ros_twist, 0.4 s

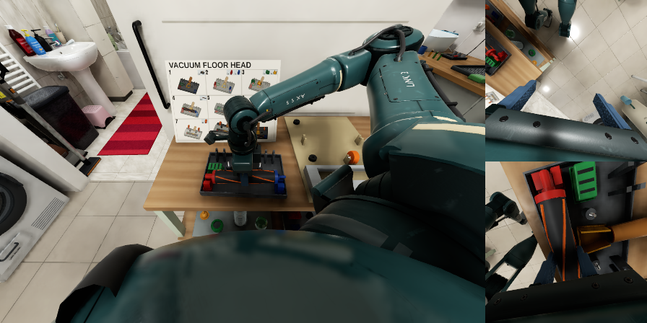R 329 -214 907, -3 -5 -100, 80 -60 0, 38. L 364 203 1162, 0 0 -100, 0 100 0, 110. Base. Head -34 49. Camera 94 -44 1301, 55 -37 -75, -57 -82 0

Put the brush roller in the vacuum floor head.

right_twist: {linear: {x: 0.001, y: 0.001, z: -0.007}, angular: {x: -0.01, y: -0.01, z: 0.00}}
right_gripper: {position: 0.028}
left_twist: {linear: {x: 0.000, y: 0.000, z: 0.000}, angular: {x: 0.00, y: 0.00, z: 0.00}}
left_gripper: {position: 0.110}
cmd_vel: {linear: {x: 0.000, y: 0.000}, angular: {z: 0.000}}
head: {pan: 0.00, tilt: 0.00}
